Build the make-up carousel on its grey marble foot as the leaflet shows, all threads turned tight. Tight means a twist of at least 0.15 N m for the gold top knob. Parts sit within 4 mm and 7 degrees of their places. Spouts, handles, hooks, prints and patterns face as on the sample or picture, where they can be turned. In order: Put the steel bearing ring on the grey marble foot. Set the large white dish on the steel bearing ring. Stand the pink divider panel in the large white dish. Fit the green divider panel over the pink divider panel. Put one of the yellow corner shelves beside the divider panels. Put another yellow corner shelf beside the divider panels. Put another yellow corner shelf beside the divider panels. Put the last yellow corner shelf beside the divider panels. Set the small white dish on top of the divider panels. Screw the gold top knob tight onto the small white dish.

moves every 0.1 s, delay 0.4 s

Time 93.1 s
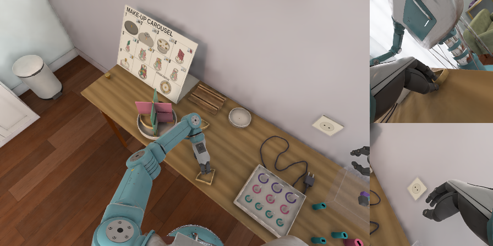C562 R655678308507586550512450586018t515530624i524563626m506563626e649648192 L523726312518590461464543583002t515462625i525445626m506444626e467675301

L499484500i499505498m500505498
hold
hold
hold
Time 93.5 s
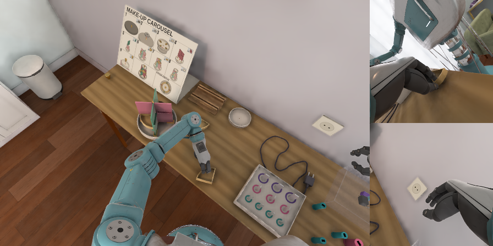C562 R655678308507586550512450586018t515530624i524563626m506563626e649648192 L523721312517591462463542583000t515460624i523445625m506446625e464675301

L498479504501498500500
L495459509502496500500e479486509
L492451512502495501500e476479513
L492451511501495501500e481480512
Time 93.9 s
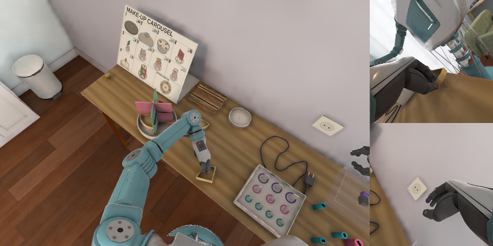C562 R655678308507586550512450586018t515530624i524563626m506563626e649648192 L523720312517591461463542583000t515460624i523445625m507446625e464675301

L493451511501495501500e485482509
L493451511501495500500e489482508
L493452511501495500500e488477510
L493452511501495501500e488473511
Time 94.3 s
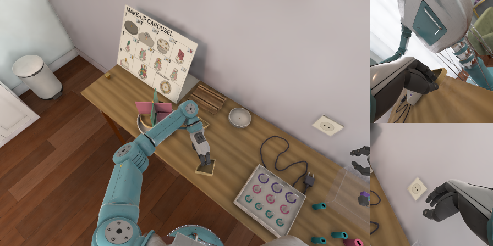C562 R655678309507586550512450586018t515530624i524563626m506563626e649648192 L520701317518592465457539581000t515460624i523445625m507446625e455668306

L493451511501495501500e491474510
L493454511501495501500
L496472507
L499491502
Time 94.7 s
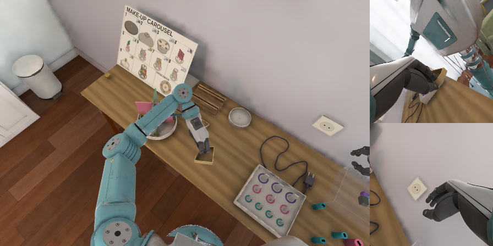C562 R655678308507586550512450586018t515530624i524563626m506563626e649648192 L517680321520593469451537579000t515460624i523445625m507446625e450658310

hold
L500500500
B500501500
B500505498
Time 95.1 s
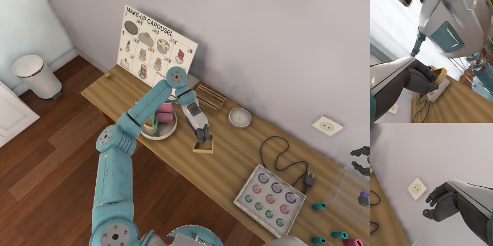C562 R655678308507586550512450586018t515530624i524563626m506563626e649648192 L515668324520593471447536577000t515460624i523445625m507446625e449652312

B500514495
B499524491
B499533487
B499541484
B499549481
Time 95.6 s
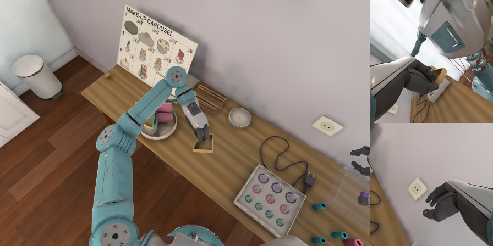C562 R655678308507586550513450586018t515530624i524563626m506563626e647648192 L515668325520593471447536577000t515460624i523445625m507446625e447652314

B499555478
B499560477
B500564475
B500566474
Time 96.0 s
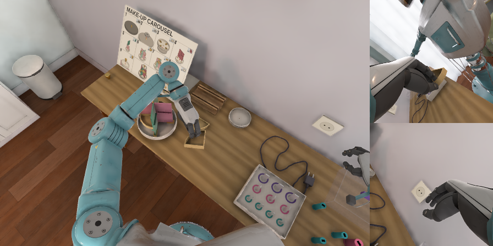C562 R646678308509586549516450585018t515530624i524563626m506563626e635648192 L507668330519593470450536579000t515460624i523445625m507446625e440652320

B499567474
B499567474
B499565474
B499562476
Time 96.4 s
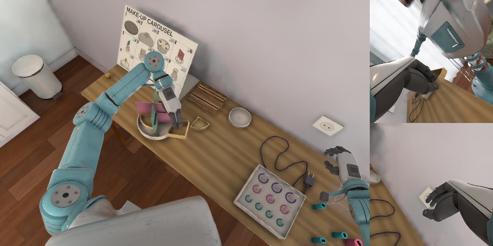C562 R626678309513586549523450583018t515530624i524563626m506563626e603648194 L490668342517593468457536583000t515460624i523445625m507446625e420652340

B499557478
B500552480
B500545482
B499537485
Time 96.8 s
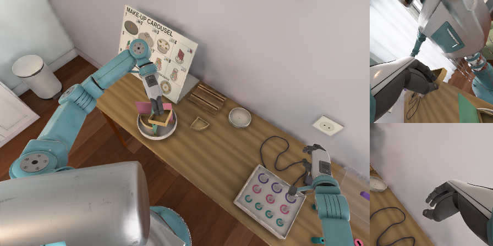C562 R609678311517586547528450582018t515530624i524563626m506563626e581648198 L475668353515593467463536586000t515460624i523445625m507446625e408652354

B499528489
B499519493
B500509496
hold
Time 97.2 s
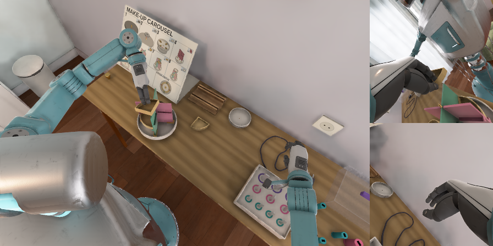C562 R593678315520586546534450580018t515530624i524563626m506563626e555648203 L462668366512593466469536588000t515460624i523445625m507446625e394652372

hold
hold
hold
hold
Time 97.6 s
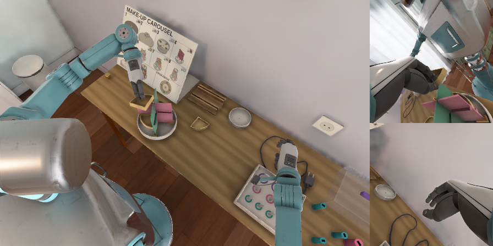C562 R588678316521586546536450579018t515530624i524563626m506563626e550648205 L458668370512593466470536588000t515460624i523445625m507446625e391652376

hold
L499499503500499500500
L495497519501495501500
L491496536502491502500
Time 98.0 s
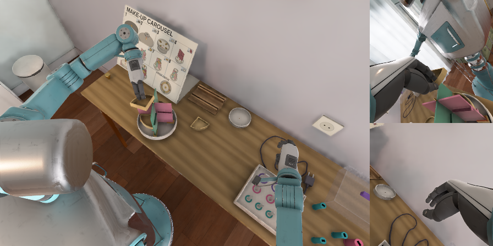C562 R589678315521586546536450579018t515530624i524563626m506563626e551648205 L459668369512593466470536588000t515460624i523445625m507446625e392652376

L489501543503488502500
L489509539504488502500
L493522525503489502500
L497533511503490502500
